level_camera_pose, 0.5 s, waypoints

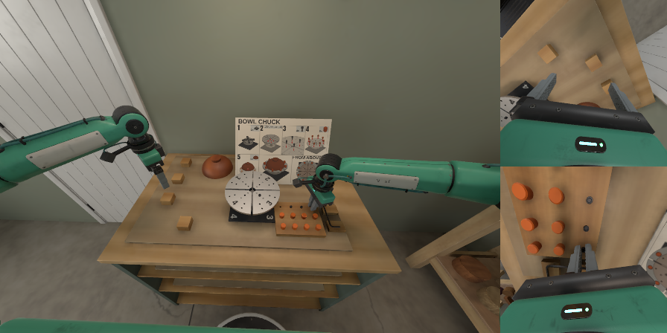R 249 561 393, -1 100 1, -24 -1 97, 8. L -324 418 418, 0 100 -1, -69 0 72, 104. Base. Camera 604, 0 66 75, 100 0 0
R562640348499600501476499597008 L419604354500600499431500572104 B500500500

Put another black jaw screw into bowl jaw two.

R560620349499600501468499595000
